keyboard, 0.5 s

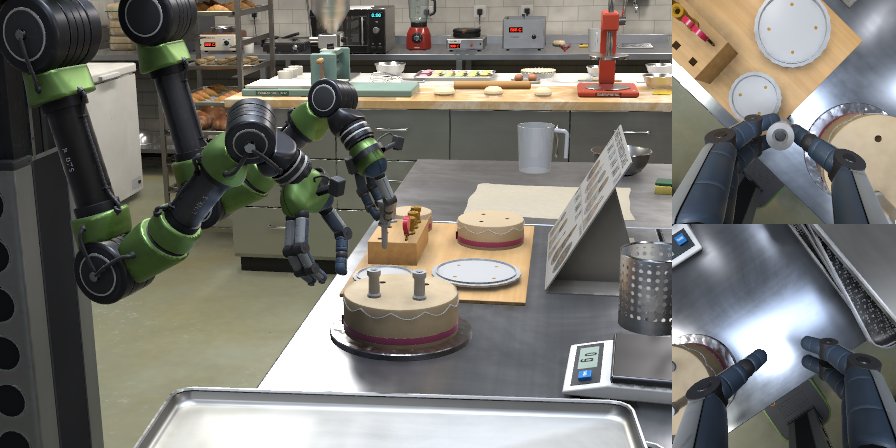R -23 455 1448, 25 94 -23, -67 0 -74, 37, tips 0 -27 145, 12 27 146, -12 27 146. L 79 481 1887, 26 95 19, 45 5 -89, 8, tips 0 13 145, 12 -13 146, -12 -12 146. Base. Camera 656, -1 26 97, 100 2 0

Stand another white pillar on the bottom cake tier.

L> a8 r1 s108 e3 j1 x8
